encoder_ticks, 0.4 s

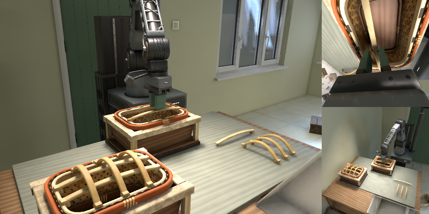R joints 21 14 119 0 47 -112, 416 -134 175, 0 0 -100, -100 -2 0, 21. Torso joints 508. Base. Camera 1131 -598 455, -79 53 -32, 56 83 0
2282,2207,3406,2048,2579,779,21,508,0,0,2048

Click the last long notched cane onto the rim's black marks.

2153,2183,3342,2048,2667,906,38,508,0,0,2048
